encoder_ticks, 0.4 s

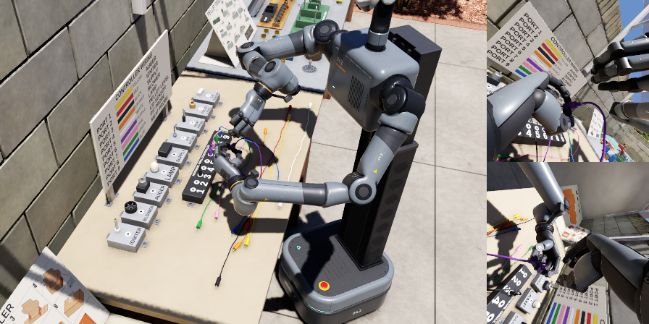R joints 58 41 -56 129 27 -89 17, 537 -8 311, 50 -36 -79, 59 81 0, 25, tips 17 26 123, 25 68 125, 6 68 124, -13 40 67. L joints 32 23 -20 75 129 -68 -5, 547 -27 226, -60 -80 4, -79 58 -23, 0, tips 16 -34 107, 25 -55 109, 6 -45 64, -14 -43 56. Torso joints 743. Base. Camera 1090 1214 1361, -32 -67 -66, -91 41 3
2705,2520,1415,3511,2357,1032,2246,25,17,26,123,25,68,125,6,68,124,-13,40,67,2408,2305,1815,2900,3520,1275,1987,0,16,-34,107,25,-55,109,6,-45,64,-14,-43,56,743,0,0,2048

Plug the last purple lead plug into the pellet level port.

2705,2520,1415,3512,2357,1032,2246,25,17,26,123,25,68,125,6,68,124,-13,40,67,2408,2305,1815,2900,3520,1275,1987,0,20,-44,103,24,-46,104,6,-45,64,-14,-43,56,743,0,0,2048
